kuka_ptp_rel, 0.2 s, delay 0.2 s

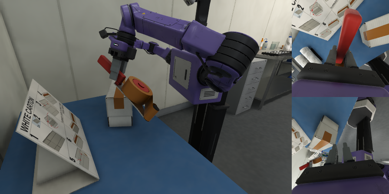R joints 125 79 70 97 2 -124 -63, 422 -327 240, -20 61 -77, -76 -59 -27, 20. L joints 130 49 80 104 -37 -120 -127, 503 213 309, 31 9 -95, -60 -75 -27, 26. Torso joints 649. Base. Camera 530 757 473, -23 -88 -42, -97 24 1

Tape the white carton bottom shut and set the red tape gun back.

R: PTP_REL {A1 -2.59, A2 0.23, A3 -2.83, A4 -0.59, A5 4.28, A6 4.21, A7 5.23}
L: PTP_REL {A1 -0.44, A2 7.75, A3 -0.18, A4 7.03, A5 1.83, A6 -5.10, A7 -1.11}
L: GRIP(0.4)
SET_torso({t1 -1.4})
